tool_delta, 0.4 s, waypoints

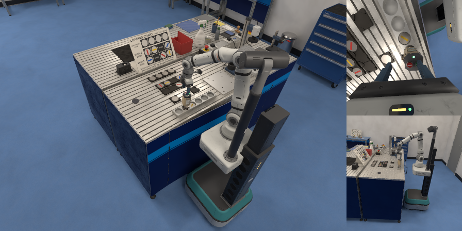R 123 1000 1210, -1 100 -1, 30 0 -95, 70. Base. Camera 2071, 2 72 69, 100 -3 0

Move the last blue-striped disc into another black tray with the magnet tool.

R500513489500500500501 B500500500
